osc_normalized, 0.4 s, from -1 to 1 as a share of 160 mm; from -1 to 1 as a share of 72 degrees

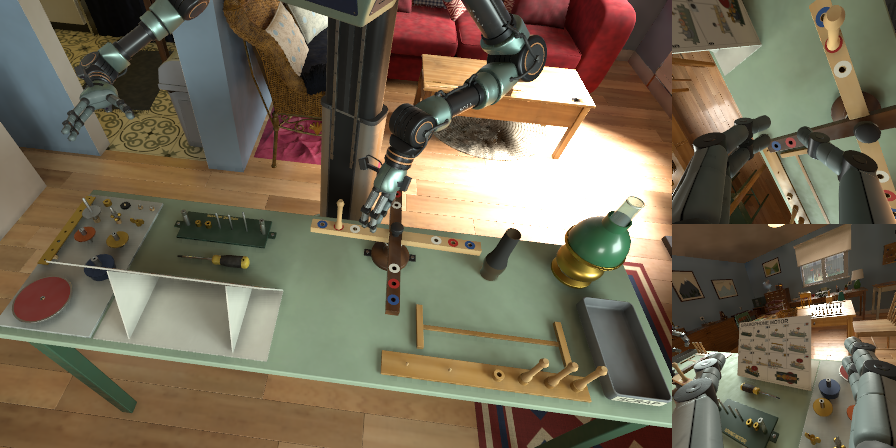R 489 -378 316, 60 79 -7, 78 -61 -17, 126, tips 0 -75 146, 12 74 147, -12 74 147. L 303 302 233, 38 -3 -92, -92 6 -38, 28, tips 0 23 145, 12 -22 147, -12 -22 147. Base. Camera 861 520 916, -56 -32 -76, -55 84 5

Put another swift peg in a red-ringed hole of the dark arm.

[-0.011, 0.012, 0.008, 0.000, 0.001, 0.000, -1.00, 0.000, 0.000, 0.000, 0.000, 0.000, 0.000, 0.000, 0.000, 0.000, -0.010, 0.009, -0.001, 0.000, -0.001, 0.000, 0.55, 0.000, 0.000, 0.000, 0.000, 0.000, 0.000, 0.000, 0.000, 0.000, -0.286, 0.400, -0.001]
